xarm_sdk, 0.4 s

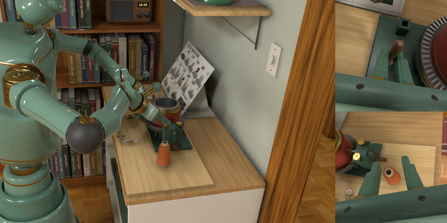R 531 -175 240, 71 29 -64, 37 -93 -1, 35. L 567 233 87, 70 4 -71, 4 -100 -1, 10. Base. Camera 282 -1269 882, 20 85 -48, 98 -20 6
right.set_servo_cartesian([530.6, -175.4, 239.7, -179.4, -49.8, 21.3])
right.set_gripper_position(274)
left.set_servo_cartesian([566.8, 233.2, 87.2, -179.1, -44.7, 1.8])
left.set_gripper_position(80)
base.move(0.0, 0.0, 0.0)

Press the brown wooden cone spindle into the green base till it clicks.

right.set_servo_cartesian([530.5, -175.4, 239.7, -179.4, -49.8, 21.3])
left.set_servo_cartesian([565.0, 232.8, 78.9, -179.8, -45.4, 2.0])
left.set_gripper_position(5)
base.move(-0.2, 0.0, 0.0)
